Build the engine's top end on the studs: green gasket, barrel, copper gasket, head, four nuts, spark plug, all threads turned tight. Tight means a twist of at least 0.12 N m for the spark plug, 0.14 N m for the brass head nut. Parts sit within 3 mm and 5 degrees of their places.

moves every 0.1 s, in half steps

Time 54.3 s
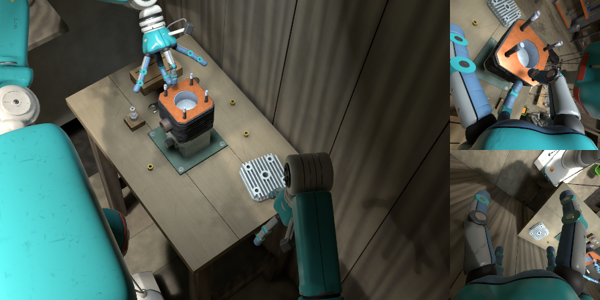C560 R541765367500600500455500590126t500427623i572500623m500572623r428500623e541739301 L477794474532565431538424447017t500516623i596500608m500485623r409500613e393736497

L499528498
L499518498
hold
L498498501
hold
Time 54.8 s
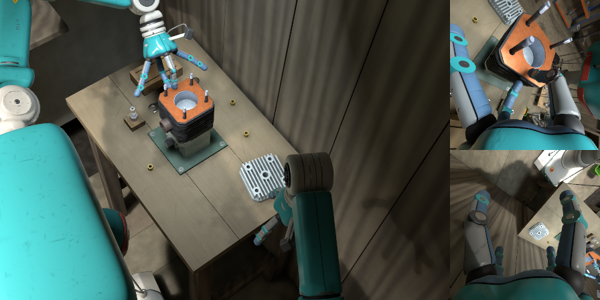C560 R541765367500600500455500590126t500427623i572500623m500572623r428500623e541739301 L477798474532565430538424447017t500516623i596500608m500485623r409500613e394738497

hold
hold
L493480511t500506500m500494500
L486464523t500514500m500486500
L484452530t500520500m500479500
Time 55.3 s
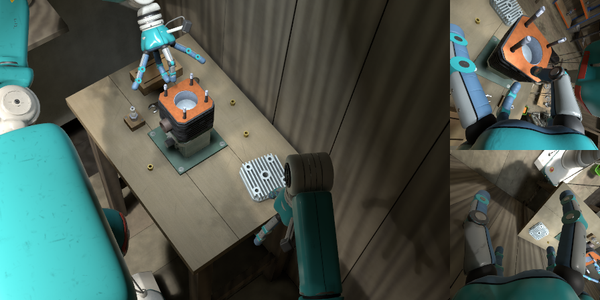C560 R541765367500600500455500590126t500427623i572500623m500572623r428500623e541739301 L476793478532565431538424447034t500524623i596500608m500477623r409500613e392737497

L486444530499496504500m500483500
L503434516499486517500
L525430492498474532500
L551436463496460545500
